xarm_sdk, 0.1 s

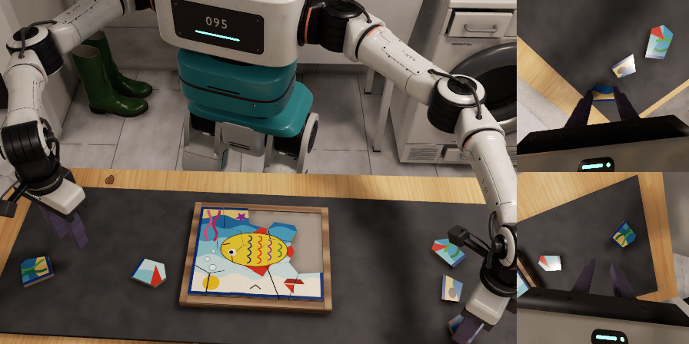R 600 -128 75, 0 0 -100, -19 -98 0, 38. L 508 612 34, 0 0 -100, -95 31 0, 49. Base. Camera 1000 393 916, -61 -22 -76, -33 94 0
right.set_servo_cartesian([599.7, -128.2, 74.7, 179.9, -0.1, -10.7])
right.set_gripper_position(249)
left.set_servo_cartesian([507.5, 611.8, 33.9, 179.9, -0.1, -108.0])
left.set_gripper_position(328)
base.move(0.0, 0.0, 0.0)

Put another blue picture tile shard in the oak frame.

right.set_servo_cartesian([599.5, -128.4, 74.9, 179.9, -0.1, -10.7])
left.set_servo_cartesian([506.1, 603.8, 56.9, 179.9, -0.1, -106.0])
left.set_gripper_position(262)
base.move(0.0, 0.1, 0.0)
